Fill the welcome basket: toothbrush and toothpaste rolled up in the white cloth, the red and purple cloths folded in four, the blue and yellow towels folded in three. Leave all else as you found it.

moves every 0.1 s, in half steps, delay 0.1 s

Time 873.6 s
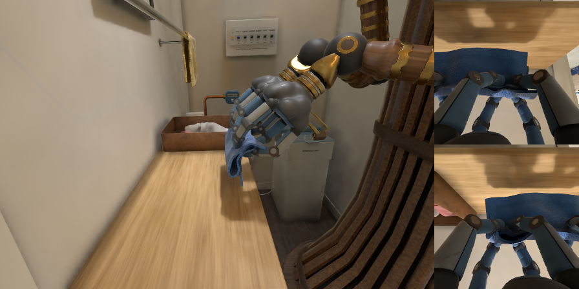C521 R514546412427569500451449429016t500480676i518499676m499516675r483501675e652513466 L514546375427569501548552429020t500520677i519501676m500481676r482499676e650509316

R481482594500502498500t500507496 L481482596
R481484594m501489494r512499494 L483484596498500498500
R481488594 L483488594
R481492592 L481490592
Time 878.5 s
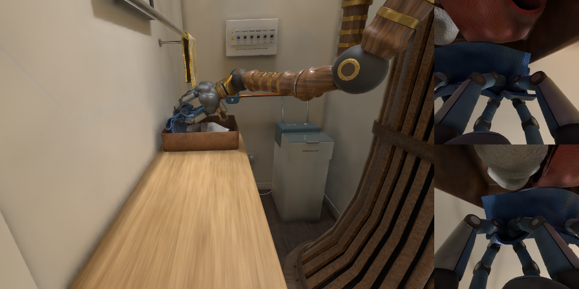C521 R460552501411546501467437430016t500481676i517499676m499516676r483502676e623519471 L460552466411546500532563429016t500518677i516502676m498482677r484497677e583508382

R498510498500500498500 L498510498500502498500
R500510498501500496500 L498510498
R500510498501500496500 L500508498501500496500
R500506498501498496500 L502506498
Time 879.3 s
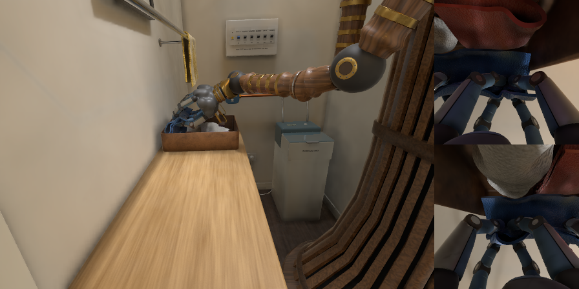C521 R459555501413549501465438429016t500481676i517499676m499516676r483502676e621519471 L459555466412548501533562429016t500518677i516502676m498483677r484497677e582507382

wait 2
R503498495 L501498496
L501496494
hold
R503496496
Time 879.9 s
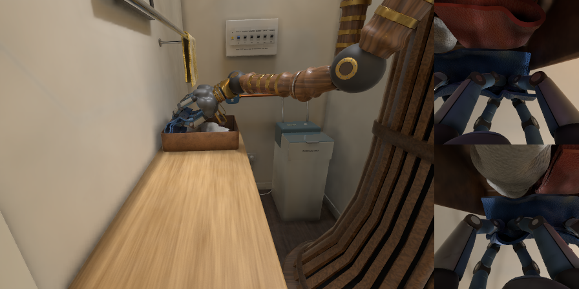C521 R460556501413549501465438429016t500481676i517499676m499516676r483502676e622519471 L459555466412548501533562429016t500518677i516502676m498483677r484497677e582507382

L502498498
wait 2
R504502499500500498500 L504502499500500498500
R506504499499500496500 L508506500501500496500
R510506500500500492500 L512510502500500492500
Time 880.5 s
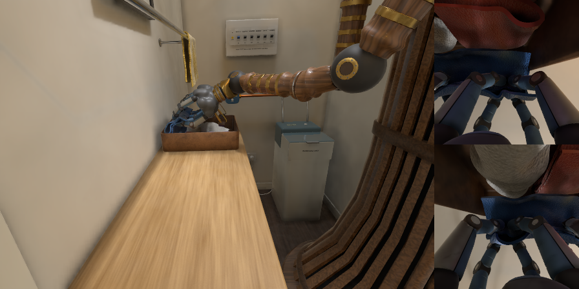C521 R460556500413550501464439429016t500481676i517499676m499516676r483502676e622519471 L459556466413549501534562429016t500518678i516502676m498483677r484497677e582507382

R512508500500500490500 L514512503500500490500
R513508498500500490500 L514512501500500490500
R515508499500500490500 L516514499500500488500
R517508497500500488500 L516514499500500488500
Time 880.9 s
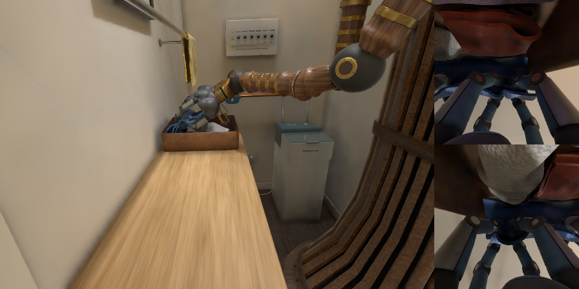C521 R462558501417556501460441430016t500481676i517499676m499516676r483502676e621519470 L462559467417556501539559429016t500518678i516502677m498483677r484498677e582507383

R517508497501500486500 L517514497501500486500i496498498
R517508497501500486500 L519514498501500486500
R517506497501500486500 L519514498498500487500
R516506499500500488500 L516512499498500487500
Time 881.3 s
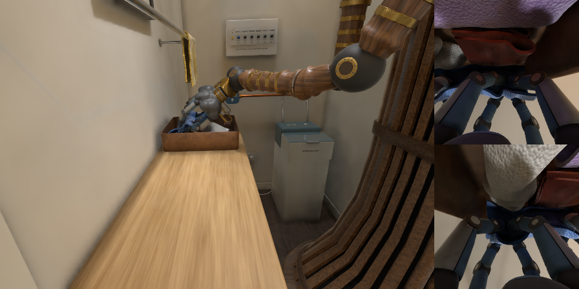C521 R466561501423564501454446430016t500481676i518499676m499516675r483502676e621519470 L466563467423564501544555429016t500518678i517502677m499483677r484498677e582507383

R515504499500500490500 L513510498500500488500
R513504498500500490500 L513508498502500490500
R511504498500500490500 L511508496500500492500
R509502498 L509508496499500494500
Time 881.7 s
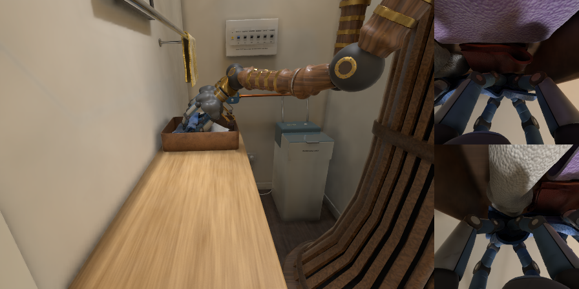C521 R469563501428570501450449430016t500480676i518499676m499516675r483501675e619519470 L469566467428570501549551429015t500518678i517503677m499483677r484498677e582507383

R507502497501500496500 L507504497501500494500
R507500497501500496500
hold
L502498498
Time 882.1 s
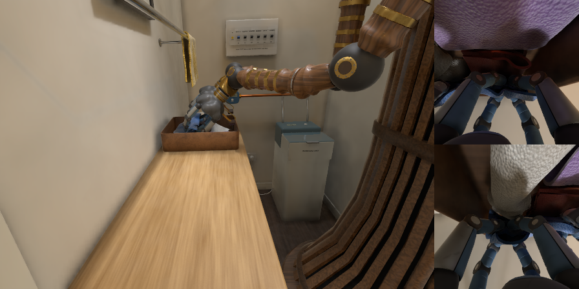C521 R470564501431572501448451430016t500480676i518498676m499516675r483501675e619519470 L470567467431572501550549429015t500518678i517503677m499484677r484498677e582507383

hold
R500498498t500507497m501490495r511499495
Rt500506497i490502494m501491495r509499495 L500496498t500498499i498497499m501501499r501502499
R500496498t500506497i490502495m501492496r509499496 Lt500502500i503497501m501497501r496502501
R500494498t500503499i494502497m501496498r505499498 L498496498t500506501i507497502m501492502r492502502
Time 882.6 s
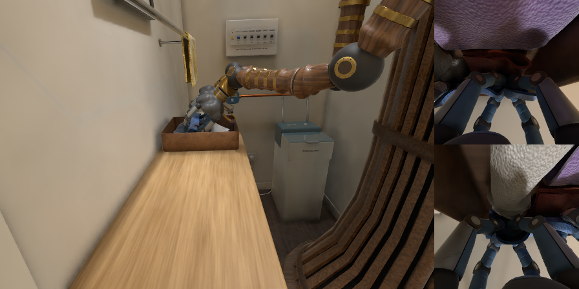C521 R470564501431572501448451430016t500480677i518498676m499516675r483501676e619519470 L470567467431572501550549429018t500520678i518502677m499482677r483498677e582507383

R498494498t500498500i502502500m501504501r497499501 L498494500t500504501m501494502
R498494498t500493502i508501502m501511503r491499503 Lt500507500i509499501m501491501r490502501
R498494498500500498500t500495502i507501502r492498503 L500494498500500498500t500503500i505500501m501496501r495501501
Rt500492501i510501501m501512502r489498502 L500494498t500505500i506500500m500494500r494500500
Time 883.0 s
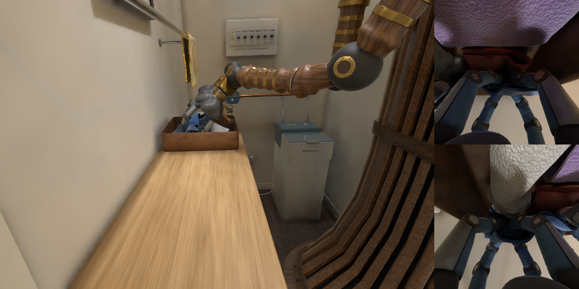C521 R469563501431573501448451430030t500474679i524499678m500524678r476501678e618519470 L469567467431572501551549429034t500527679i527500679m500473679r473500679e581506384

R500494498t500497500i505501501m500505501r495499501 L500494498i503500500m500497500r497500500
R502494498500500498500t500494500i507500500m500506500r494500500 L502496498498500498500t500505500i505500500m500495500r495500500
R502494498t500498500i503500500m500502500r498500500 L502494498t500502500i502500500m500498500r498500500
R502494498500500498500t500494500i506500500m500506500r494500500 L502494498500500498500t500506500i506500500m500494500r494500500
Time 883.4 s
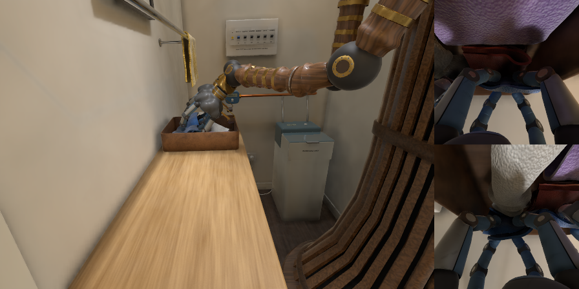C521 R469562501432573501447452430043t500468679i531500679m500531679r469500679e617519470 L469566467432573500551548429043t500531679i531500679m500469679r469500679e581506384

R504494499500500498500t500498500i502500500m500503500r497500500 L504494499t500502500i503500500m500497500r497500500
R504496499499500496500t500494500i506500500m500507500r493500500 L505496497501500496500t500506500i507500500m500493500r493500500
R507496497t500498500i503500500m500502500r497500500 L507496497t500502500i503500500m500497500r497500500
R509496498501500496500t500496500i505500500m500504500r495500500 L509496498501500494500t500505500i505500500m500495500r495500500
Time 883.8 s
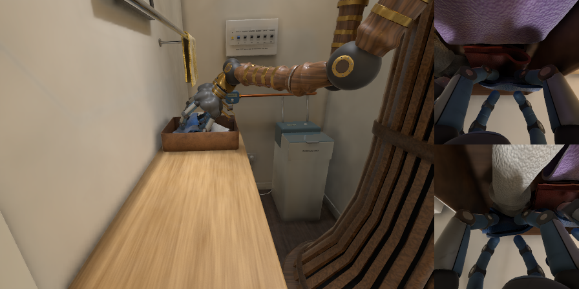C521 R470562501434575501446453430054t500463679i536500679m500537679r463500679e616519470 L470565467434575501552547429053t500536679i537500679m500463679r463500679e581506384

R513498498501500494500r498500500 L513498496499500494500i502500500m500498500r498500500
R517498497500500492500t500497500i503500500m500503500r497500500 L517498497499500494500t500505500i503500500m500497500r497500500
R521496498500500492500t500498500i502500500m500503500 L521498498500502492500t500505500i502500500m500498500
R523496497500500492500m500502500 L523496497500502492500
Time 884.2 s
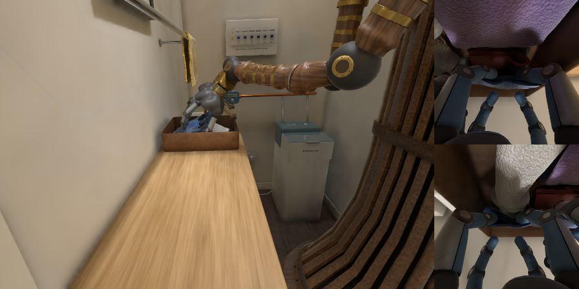C521 R474562501439579501443456430061t500460679i540500679m500540679r460500679e616519470 L474565467439579501555543428062t500542679i540500679m500460679r460500679e581506384

R525498497500500492500 L523496497500500492500
R523496498502500492500 L523498497502500492500
R521496498501500494500 L523496498501500494500t500499500
R521496498499498494500 L523494498499500494500t500499500i498500500m500501500r501500500
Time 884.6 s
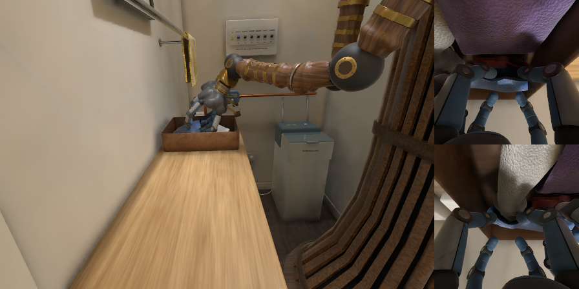C521 R479561500443582501441460430062t500460679i540500679m500541679r460500679e618519470 L479565467443582501557540428063t500542679i540500679m500460679r460500679e582507383

R523494498 L523492498t500496499i494500498m500506498r506500498
R525492499501500496500 L523490498501500496500t500499500i501500500m500499500r499500500
R525492499 L525488499m500498500
R523488498 L523482498r497500501
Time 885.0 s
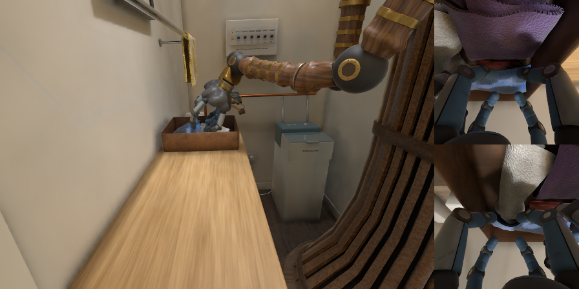C521 R483560501445583501440461430062t500460679i540500679m500541679r460500679e621519470 L483563467445583501558539428061t500541678i539500679m500461678r461500678e584508382

R521482498m500499500 L521480498500500502500i501500500m500499500
R521476498499500504500 L521472498499500504500t500497499i495500498m500505499r504500499
R521472498499500506500 L521468498499500504500t500499500i499500500m500501500r501500500
R523470498501500506500 L523464498499500506500t500498499i496500499m500503499r504500499
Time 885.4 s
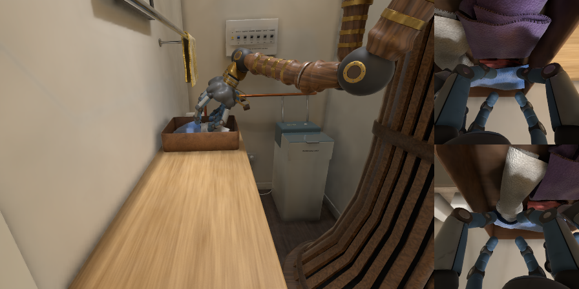C521 R487556501443582500441459430061t500460679i540500679m500540679r460500679e626518471 L487558467443582501557540428058t500539678i538500678m500462678r462500678e587509381

R525470499501500506500t500501500r501500500 L525464497501498506500t500500501i501500501m500499501r499500501
R527470497501500506500t500504499i495500499m500495499r506500498 L527466497501498506500t500498499i497500499m500503499r503500499
R531472498501500506500t500502500i498500500m500499500r502500500 L531468498499500506500t500500501i501500501m500499501r499500501
R533472497499500506500t500503499i496500499m500497499r504500499 L533468499498500508500t500499499i498500499m500502499r503500499
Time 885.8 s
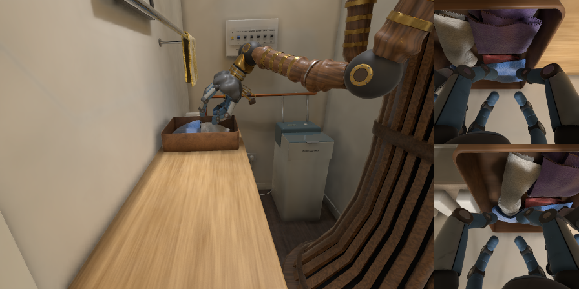C521 R493549501439579501443457430056t500462678i538500678m500538678r463500678e633518471 L493550466439580501555543428056t500538678i537500678m500463678r463500678e590511378

R535474497499500506500t500499500i501500500m500501500r499500500 L535470499500500508500t500496499i494500498m500506498r507500498
R529478498501500506500t500500501i500500501m500500501r499500500 L531476498501500506500t500499500i499500500m500501500r501500500
R523484498501500506500t500499501 L523480498499500504500t500498500i496500499m500504499r504500499
R513490498 L513490498t500502502i504500502m500496502r496500502
